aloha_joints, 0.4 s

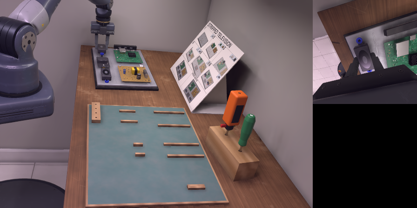R joints -39 64 50 0 65 148, 533 386 54, 1 0 -100, 95 -32 0, 39. Torso joints 523. Base. Camera -112 -1053 635, 51 71 -48, 85 -51 14
[-0.685, 1.116, 0.880, -0.001, 1.138, 2.584, 0.35, 0.523, 0.000, 0.000, 0.000]

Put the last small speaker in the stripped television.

[-0.684, 1.132, 0.880, -0.001, 1.124, 2.590, 0.00, 0.523, 0.000, 0.000, 0.000]
